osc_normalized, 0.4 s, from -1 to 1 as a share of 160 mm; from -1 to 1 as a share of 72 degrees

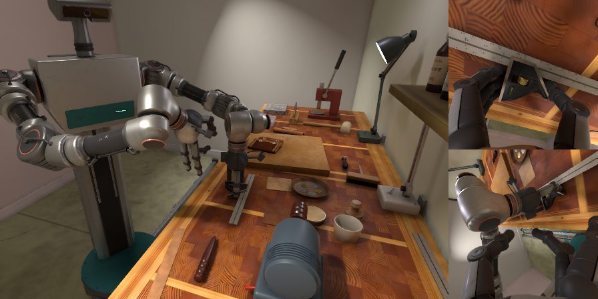R 627 144 219, -14 78 -62, 10 -61 -79, 30, tips 0 -25 145, 23 102 129, 0 23 146, -23 102 129. L 640 247 18, -1 0 -100, 74 -67 0, 72, tips 0 48 146, 23 -42 147, 0 -42 147, -23 -47 147. Base. Camera 1204 -310 512, -68 61 -40, 66 75 0

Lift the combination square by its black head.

[0.000, 0.000, 0.000, 0.000, 0.000, 0.000, 0.53, 0.000, 0.000, 0.000, 0.000, 0.000, 0.000, 0.000, 0.000, 0.000, 0.000, 0.000, 0.000, 0.000, 0.000, 0.000, 0.000, 0.000, 0.000, 0.13, 0.000, -0.055, -0.008, 0.000, 0.038, -0.004, 0.000, 0.041, -0.002, 0.000, 0.047, -0.007, 0.000, 0.000, 0.000]
